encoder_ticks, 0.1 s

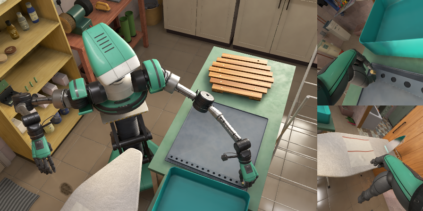R joints 106 110 -67 130 -85 82 -158, 346 -398 271, 0 0 -100, 100 0 0, 96, tips 15 -12 123, 21 106 124, 4 106 125, -12 107 122, -28 104 102. L joints 64 47 -41 52 63 -57 -7, 662 465 32, 0 -1 -100, -100 -1 0, 8, tips 15 -30 124, 15 -63 125, 7 -44 74, -10 -40 66, -21 -39 60. Torso joints 263. Base. Camera 1154 -63 1449, -62 15 -77, 31 95 -6
3254,3297,1284,3526,1082,2984,246,96,15,-12,123,21,106,124,4,106,125,-12,107,122,-28,104,102,2773,2582,1584,2635,2760,1395,1973,8,15,-30,124,15,-63,125,7,-44,74,-10,-40,66,-21,-39,60,263,0,0,2048

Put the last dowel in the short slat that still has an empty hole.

3254,3297,1284,3526,1082,2984,246,96,15,-12,123,21,106,124,4,106,125,-13,107,122,-28,104,102,2773,2582,1584,2635,2760,1395,1973,2,15,-34,124,16,-58,125,7,-44,75,-10,-40,66,-21,-39,60,263,0,0,2048
